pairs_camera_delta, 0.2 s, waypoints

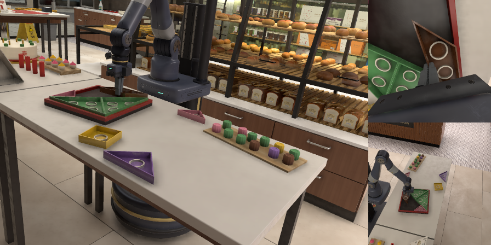R -276 -130 1341, -11 93 36, 46 -27 85, 2. Base. Camera 1269, 11 -93 -36

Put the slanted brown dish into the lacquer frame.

position x=+0 y=+14 z=+6 grip=-2 | base forward=+0 left=+0 turn_left=+0.0
